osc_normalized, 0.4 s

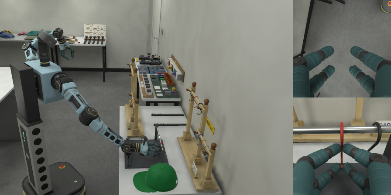R 415 -794 66, 78 -60 -17, -61 -79 -1, 0, tips 19 -8 130, 19 8 131, -19 7 131, -19 -8 131. L 373 268 453, 34 -7 -94, -92 21 -34, 25, tips 18 21 131, 19 -21 131, -19 -21 131, -19 20 131. Base. Camera -606 -1681 1060, 64 65 -42, 73 -69 5

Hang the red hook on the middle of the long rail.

[-0.032, 0.021, 0.071, 0.000, 0.000, 0.000, 1.00, 0.000, 0.000, 0.000, 0.000, 0.000, 0.000, 0.000, 0.000, 0.000, 0.000, 0.000, 0.000, 0.000, 0.000, 0.000, 0.000, 0.000, 0.000, 0.54, 0.000, 0.000, 0.000, 0.000, 0.000, 0.000, 0.000, 0.000, 0.000, 0.000, 0.000, 0.000, 0.000, 0.000, 0.000]
